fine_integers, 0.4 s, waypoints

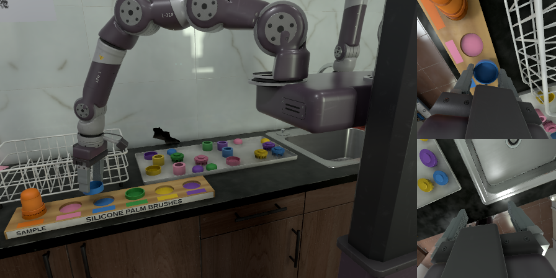R 327 -244 200, 12 -3 -99, -21 -98 0, 94. L 324 628 80, 8 13 -99, 86 -52 0, 57. Base. Camera -492 554 451, 89 -32 -31, -34 -94 -2
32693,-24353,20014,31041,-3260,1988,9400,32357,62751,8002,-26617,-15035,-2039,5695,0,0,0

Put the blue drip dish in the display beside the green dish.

32677,-24469,19984,31064,-3266,1995,9400,32357,62751,7602,-26599,-15001,-2085,5207,10,-6,-4
